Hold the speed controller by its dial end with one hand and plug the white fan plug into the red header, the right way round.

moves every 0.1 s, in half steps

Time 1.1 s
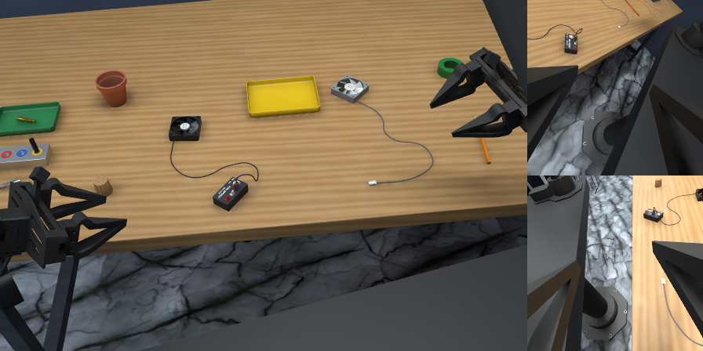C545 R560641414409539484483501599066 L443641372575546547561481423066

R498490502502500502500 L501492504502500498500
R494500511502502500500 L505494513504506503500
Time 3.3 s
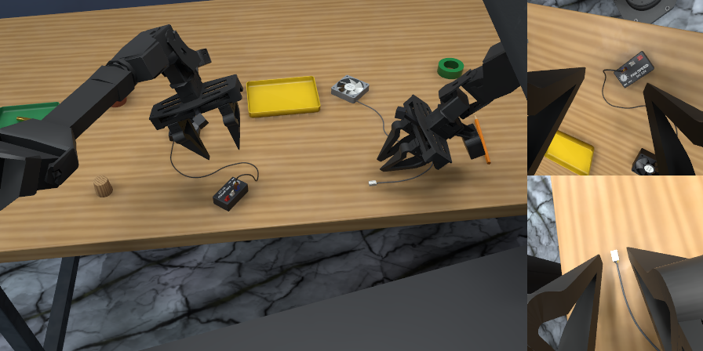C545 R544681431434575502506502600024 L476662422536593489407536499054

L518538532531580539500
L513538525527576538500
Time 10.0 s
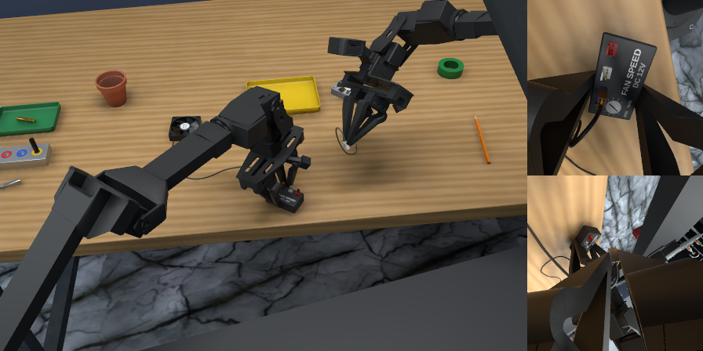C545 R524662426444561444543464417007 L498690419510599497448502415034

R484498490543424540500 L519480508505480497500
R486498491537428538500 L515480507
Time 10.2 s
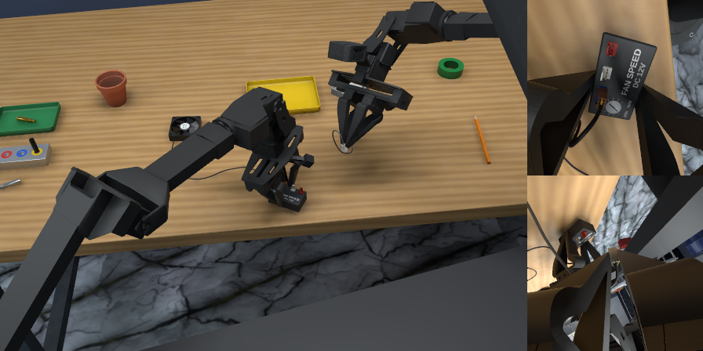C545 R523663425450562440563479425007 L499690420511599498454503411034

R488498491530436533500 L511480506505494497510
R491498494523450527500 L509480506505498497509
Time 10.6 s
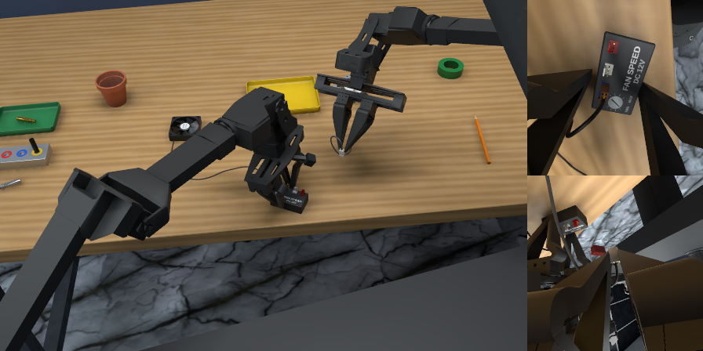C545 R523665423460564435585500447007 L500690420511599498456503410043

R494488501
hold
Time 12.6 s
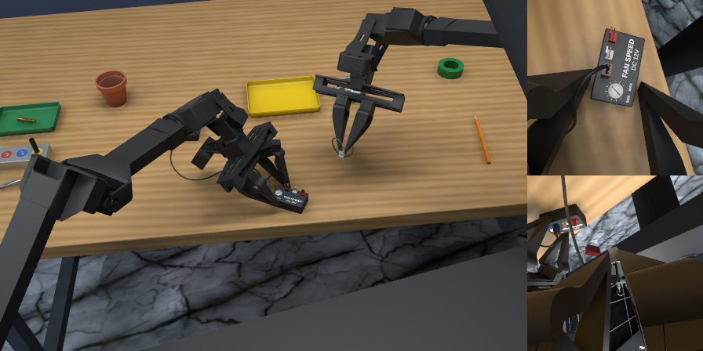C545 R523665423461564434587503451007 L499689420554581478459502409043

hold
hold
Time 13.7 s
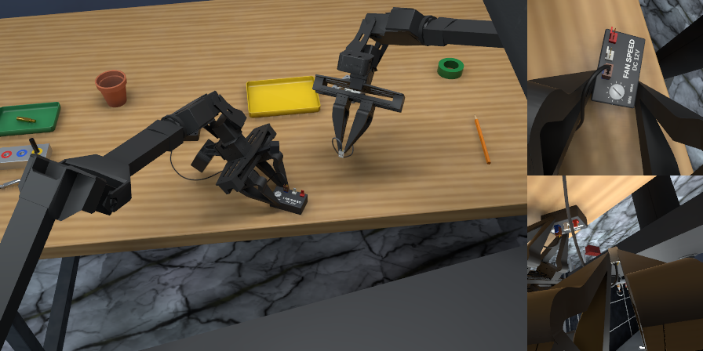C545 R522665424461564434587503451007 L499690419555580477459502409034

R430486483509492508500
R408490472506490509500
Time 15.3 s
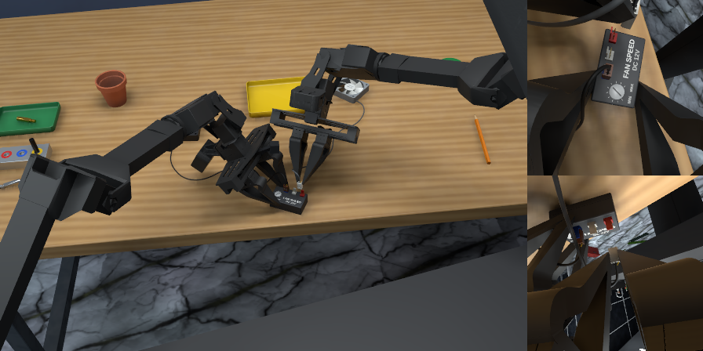C545 R504676417464563432588501453007 L499690419555580477459502409034

R500484508503504505500
R496480507
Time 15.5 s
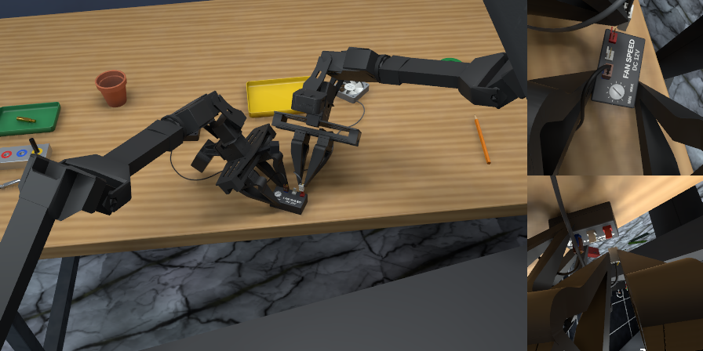C545 R505678417463563432588500453007 L499690419555580477459502409034

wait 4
R496474507
R496476509
hold
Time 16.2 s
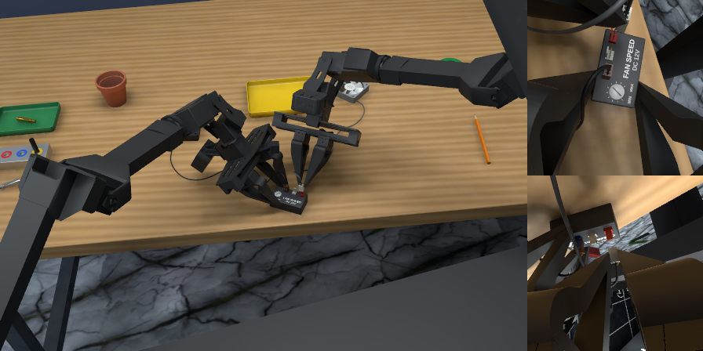C545 R505679417463563432588500452007 L499690419555580477459502409034

R496478509
R496478509
hold
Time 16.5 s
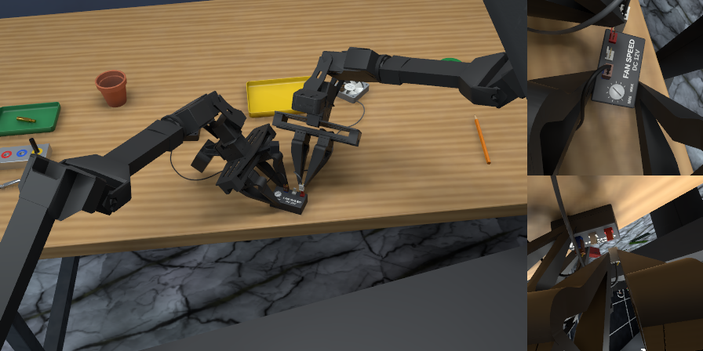C545 R505679418463563432588500452007 L499690419555580477459502409034

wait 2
R494482507
R494484507
R496490507
R496494507
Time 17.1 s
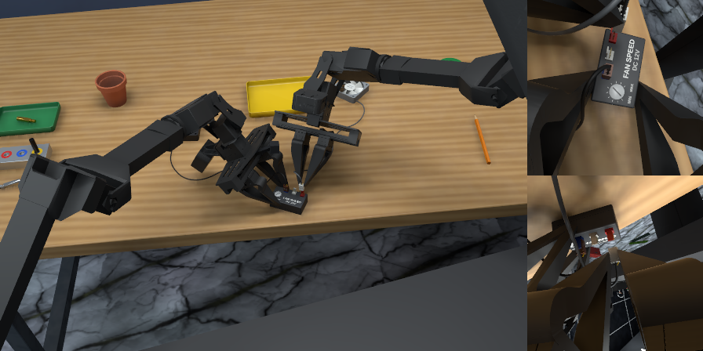C545 R505679418463563432588501452007 L499690419555580477459502409034

R498500508504502503500
R498502508
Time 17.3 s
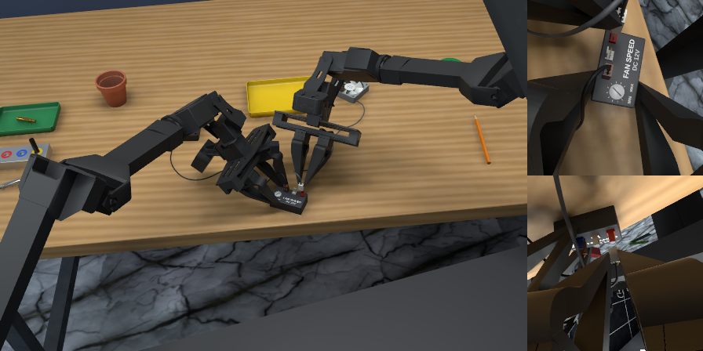C545 R505679418462564433588502452007 L499690419555580477459502409034

R501504506
hold
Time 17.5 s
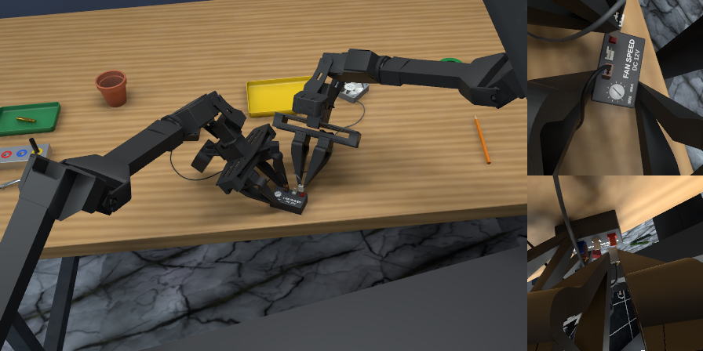C545 R505680418462564433588502452007 L499690419555580477459502409034

hold
R499494506
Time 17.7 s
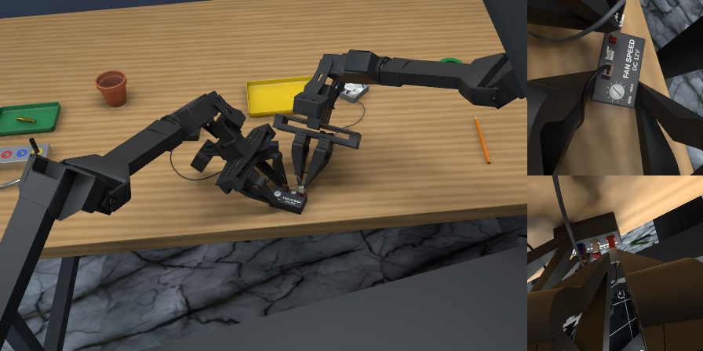C545 R505680418462564433588502452007 L498690420555580477459502409034

R499494506
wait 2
R499496506
R499500506
hold
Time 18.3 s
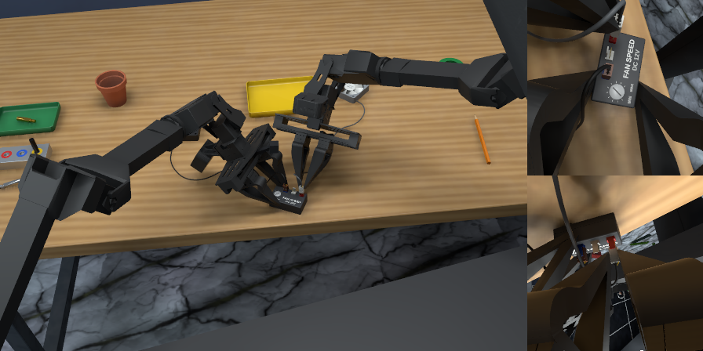C545 R505681418462564433588502452007 L498690420555580477459502409034

R501502506
hold
hold
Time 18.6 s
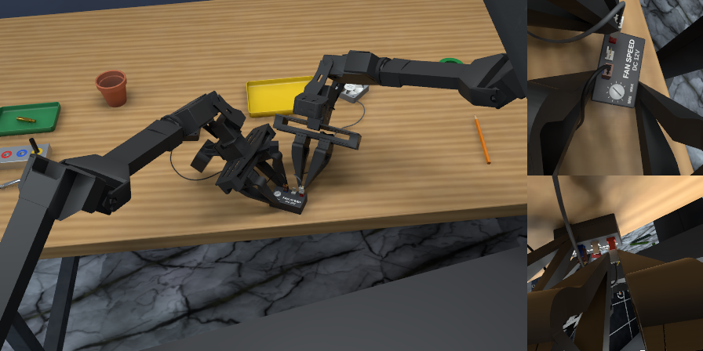C545 R505681418462564433588502452007 L498690420555580477459502409034

hold
R501504504500502498500
R503508505
R505512503
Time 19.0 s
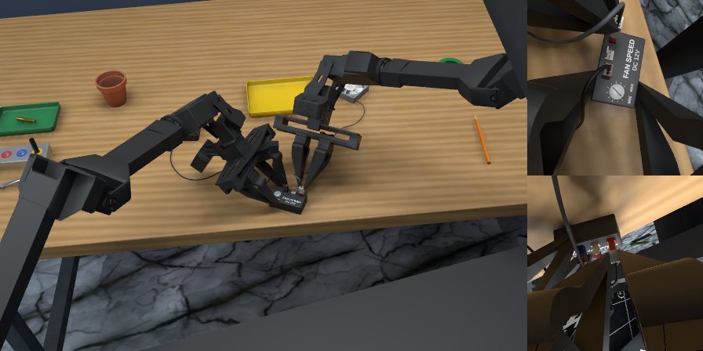C545 R505681418462564433588502452007 L498690420555580477459502409034

R507518504501500496500
R510524502
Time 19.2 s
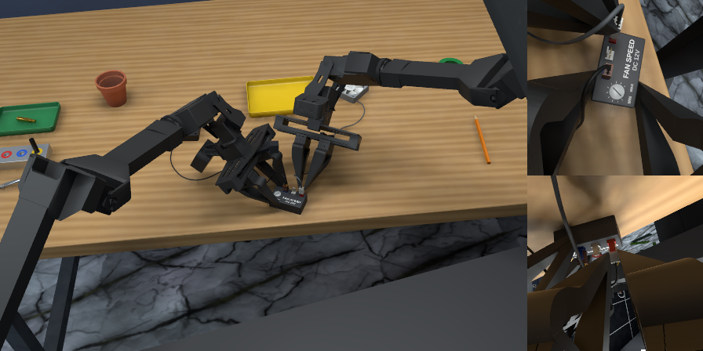C545 R505681418462564433587502452007 L498690420555580477459502409034

R512530502501500494500
R514534503502500492500
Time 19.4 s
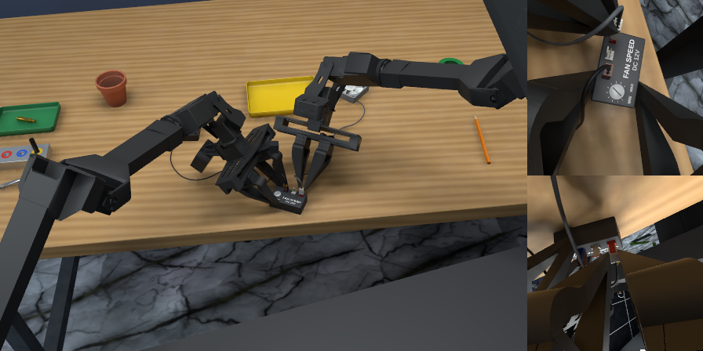C545 R505682418462564433587502451007 L498690419555580477459502409034

R514538503
R514534503502498492500
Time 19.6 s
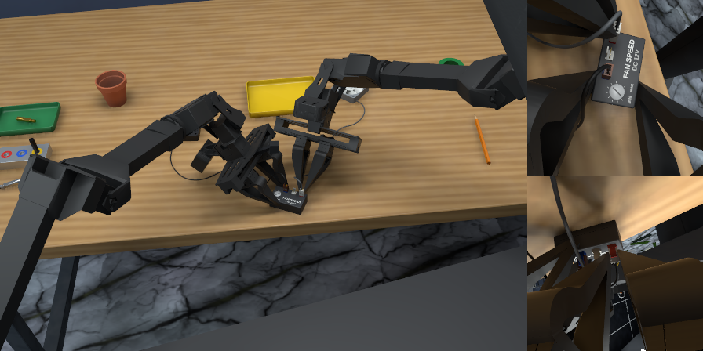C545 R505683418461564433587502451007 L498690419555580477459502409034

R514536503
hold
hold
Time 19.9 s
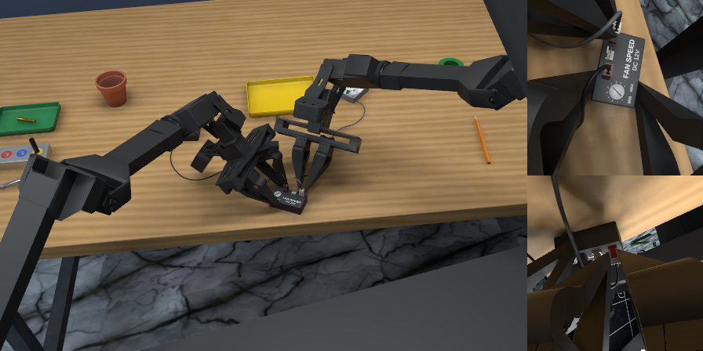C545 R505683418462564433587502451007 L498690419555580477459502409034

hold
R507518504503498495500
R504502503504498499500
R499492504504498501500
R495482503505498503500
R493476505
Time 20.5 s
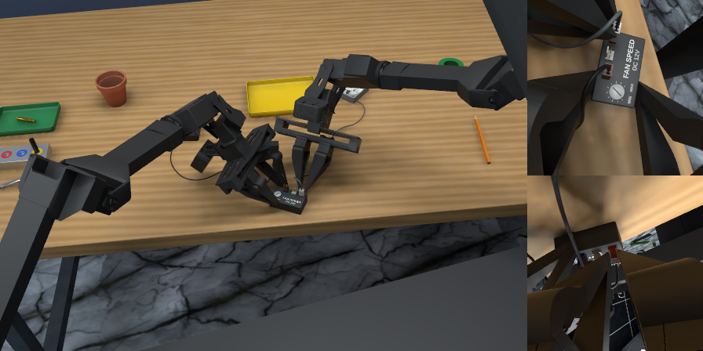C545 R505683418462564433587502452007 L498690419555580477459502409034

R491472504505498505500
hold
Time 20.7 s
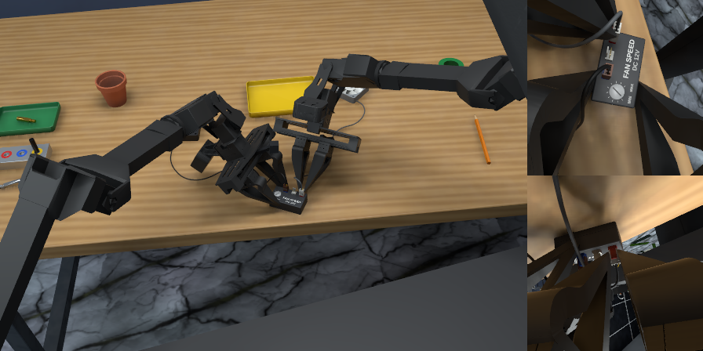C545 R505683418462564433588501452007 L498690419555580477459502409034

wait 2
R491472504505500507510
R491472504505500507507
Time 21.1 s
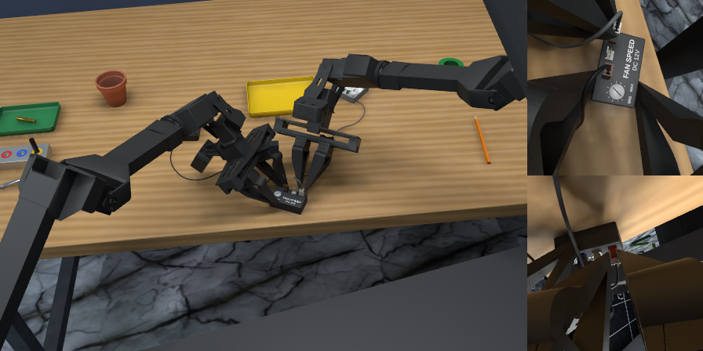C545 R505683418462564433588502452013 L498690419555580477459502409034

hold
hold
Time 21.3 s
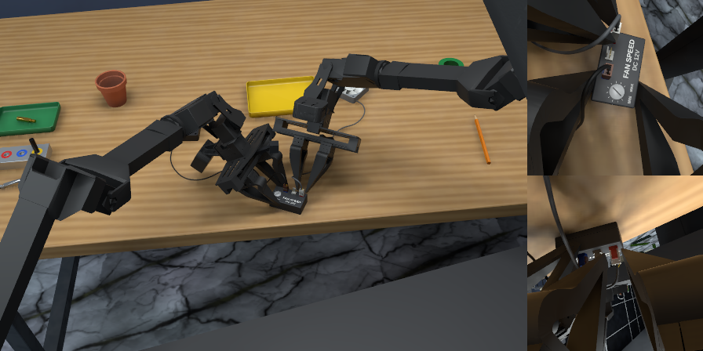C545 R505683418462564434588502452014 L498690419555580477459502409034

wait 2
R492464507505498505500
R494452511507498506500
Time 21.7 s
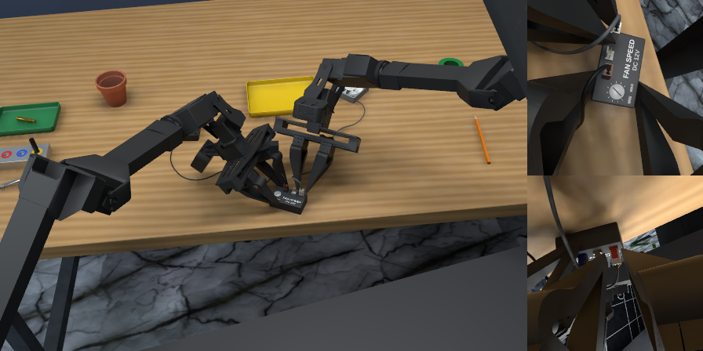C545 R505683418462565434588502452014 L498690419555580477459502409034

R498438520
R502426529507498508500
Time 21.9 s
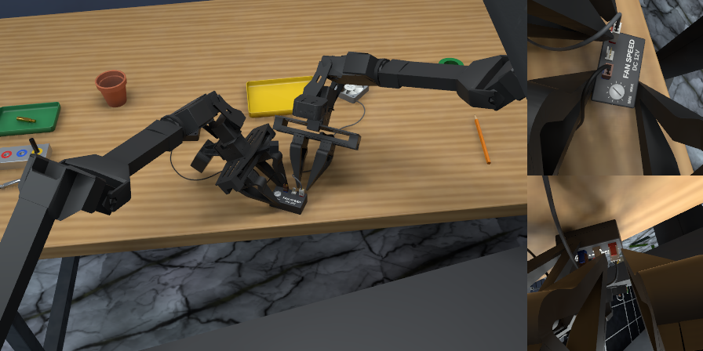C545 R506681419464565433588501453014 L498690419555580477459502409034

R513412537
R528398543510498510500
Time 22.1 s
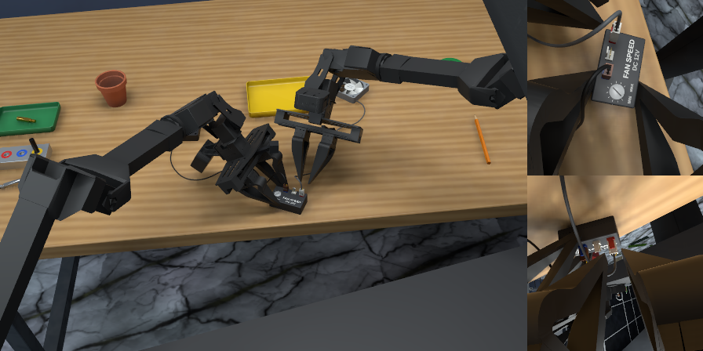C545 R507679421464565433589501454014 L498690419555580477459502409034

R549390537511500508500 L504484503502500498516
R573392523509500506500
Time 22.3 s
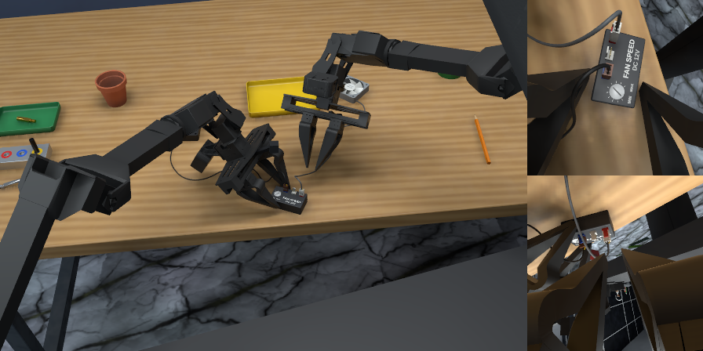C545 R510674423464566434589503454014 L498690419555580477459502409046

R593408505504502499540
R606422492499504496540
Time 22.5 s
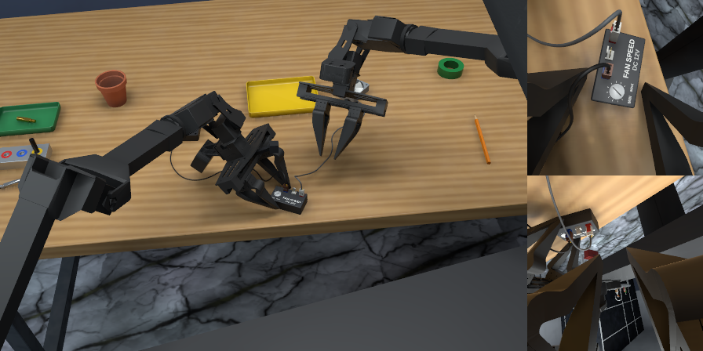C545 R519668424464567434588502453038 L498690419555580477459502409050

R608436484495506493537 L501470506505500497500
R600446482495508495500 L499448514507500495500
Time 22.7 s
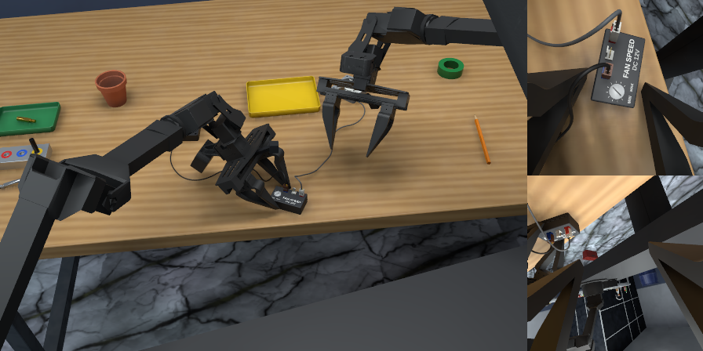C545 R527665423465566433588497452060 L498690419555580477459502409050

R583454483497506495500 L494428519509500494500
R562462487498506498500 L485410523
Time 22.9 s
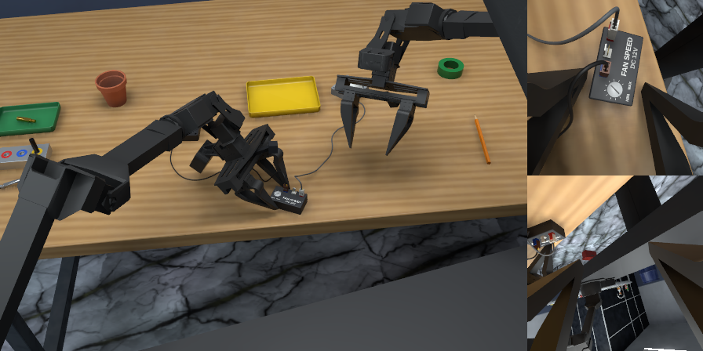C545 R534664421466565433586494450060 L498689419555580476459501409050

R541466490 L474390525
L464376523513500495500
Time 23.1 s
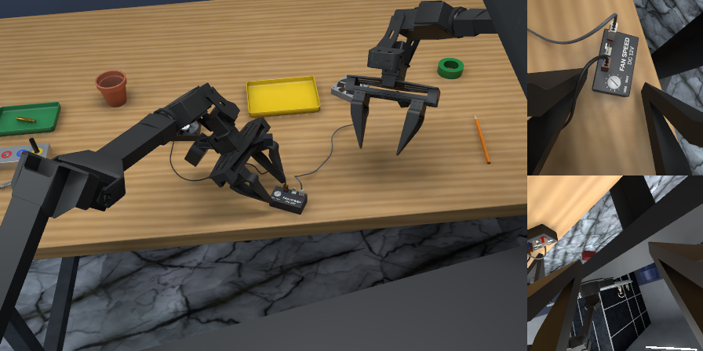C545 R537663420466565432586492449060 L495684420556580477459502409050

L451372508
L438378485509498498500
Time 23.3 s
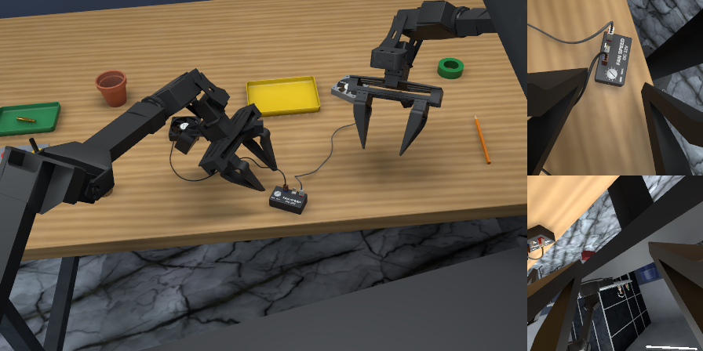C545 R538663420466565432586492449060 L492677421556580478459503409050

L433390468504498501510
L433406457500496502500
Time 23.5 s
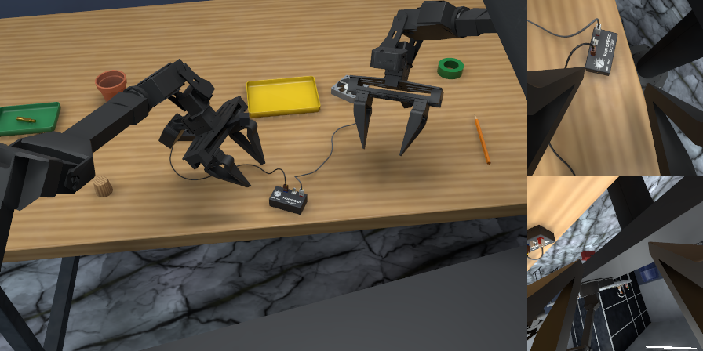C545 R538663420466565432586492449060 L486672418555580478460502408060

L444424457500498502500
L454440464500498500500
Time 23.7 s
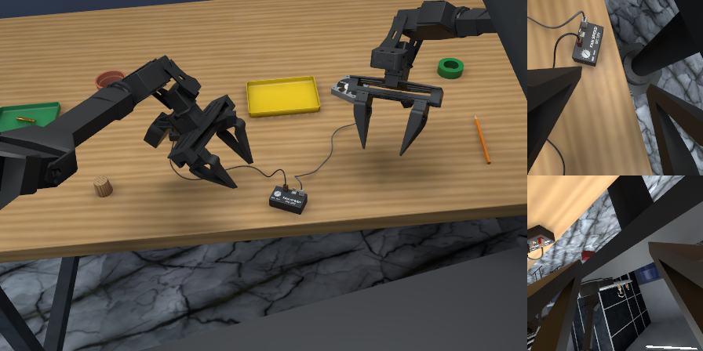C545 R538663420466565432586492449060 L482669415555581477461500408060

L468450475
hold
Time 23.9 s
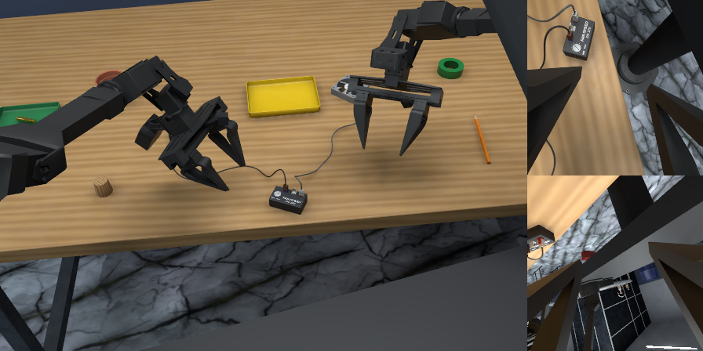C545 R538663420466565432586492449060 L479668412554580475461498408060

L493460494
L500462500507500497500
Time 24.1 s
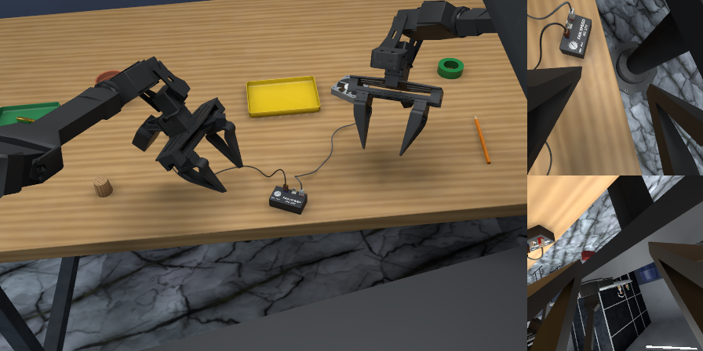C545 R538663420466565432586492449060 L478667411554580475461498408060

hold
hold
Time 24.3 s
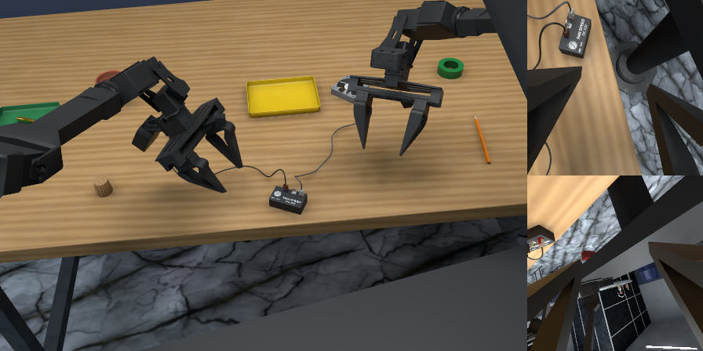C545 R538663420466565432586492449060 L478667411554580475461498408060

hold
hold
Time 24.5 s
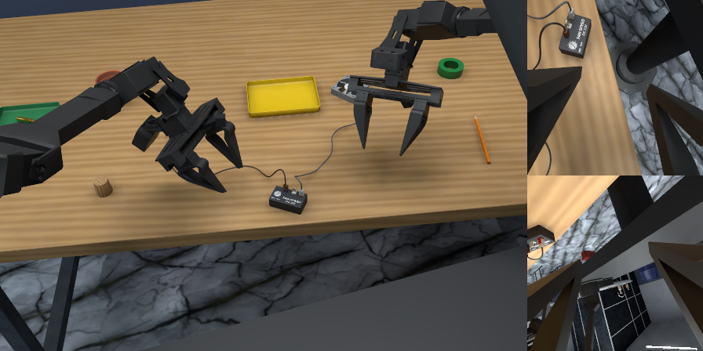C545 R538663420466565432586492449060 L478667411554581475461498408060

hold
hold
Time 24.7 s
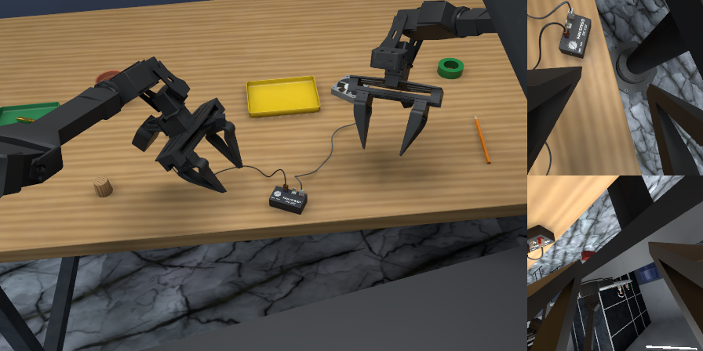C545 R538663420466565432586492449060 L478667411554581475461498408060

hold
hold
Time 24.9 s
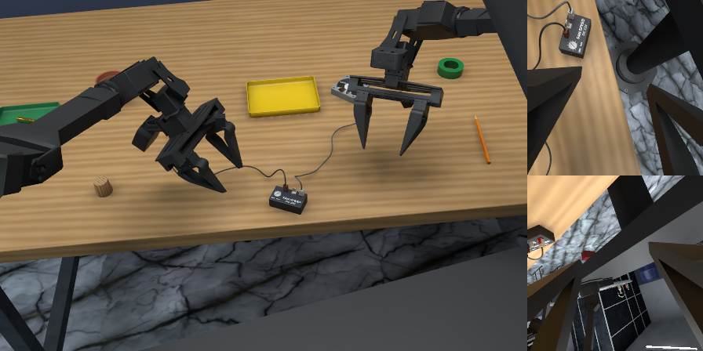C545 R538663420466565432586492449060 L478667411554581475461498408060

done
